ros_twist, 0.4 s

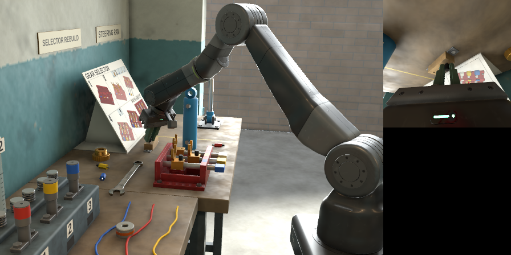R 596 -512 44, 32 -38 -87, 77 64 0, 11. Base. Camera 389 910 477, 4 -96 -27, -100 -5 3

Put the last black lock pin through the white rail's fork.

twist: {linear: {x: -0.005, y: 0.007, z: 0.117}, angular: {x: 0.00, y: 0.00, z: 0.11}}
gripper: {position: 0.000}
cmd_vel: {linear: {x: 0.000, y: 0.000}, angular: {z: 0.000}}
